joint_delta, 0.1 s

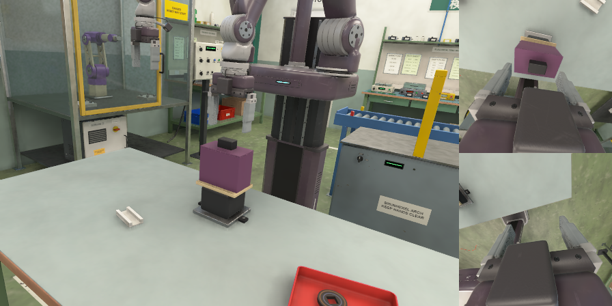R joints 36 3 29 107 -1 40 -36, 324 -384 369, 0 -1 -100, 0 -100 1, 94. L joints -19 20 35 98 1 26 24, 402 70 262, 1 -1 -100, 10 -100 1, 94. Torso joints 879. Base. Camera 1006 547 438, -75 -58 -31, -63 77 7

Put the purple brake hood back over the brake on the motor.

R499501500499500500501500 L562538469445500551439501 B500500500
